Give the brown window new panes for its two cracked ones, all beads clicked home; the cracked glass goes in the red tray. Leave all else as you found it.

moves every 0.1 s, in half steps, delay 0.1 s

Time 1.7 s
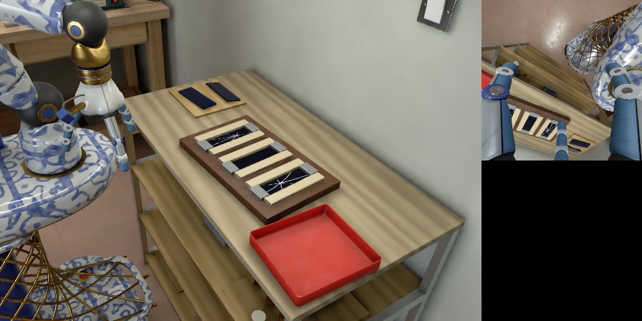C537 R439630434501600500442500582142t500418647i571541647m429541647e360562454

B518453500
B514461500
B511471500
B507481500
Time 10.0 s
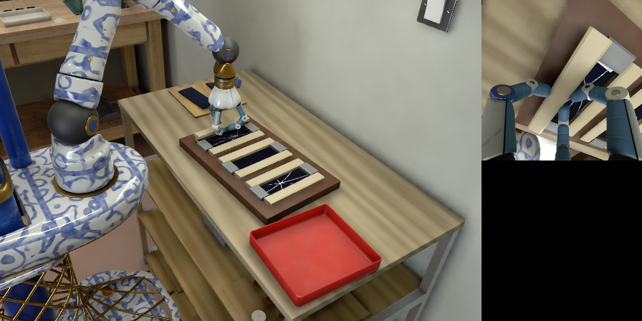C537 R495677529500600500560500420027t500474633i515512630m485512630e431567513

R480456526
R457468557
R444492573
R446518572
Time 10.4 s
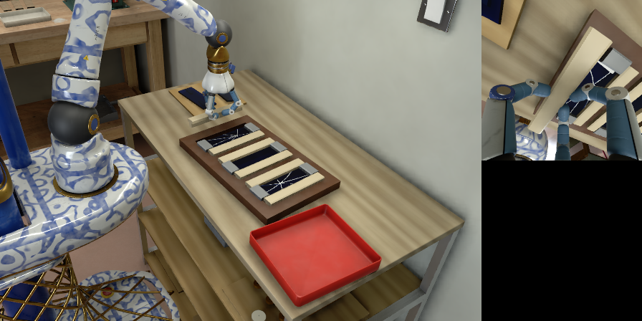C537 R488669538500600500560500420027t500474633i515512630m485512630e425564511

R461538550
R482550522
R496548504e508520527
R501540499
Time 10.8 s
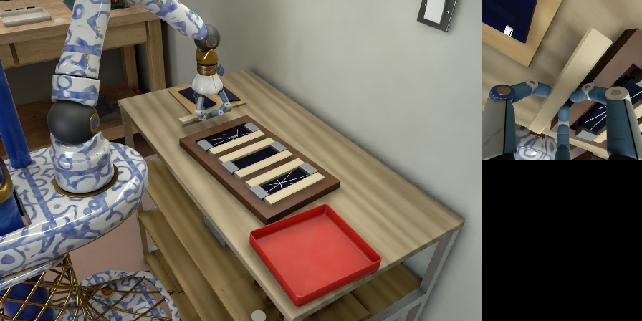C537 R481678546500600499559500420027t500474633i515512630m485512630e422567517

R501532499
R500524500
R499514499
hold
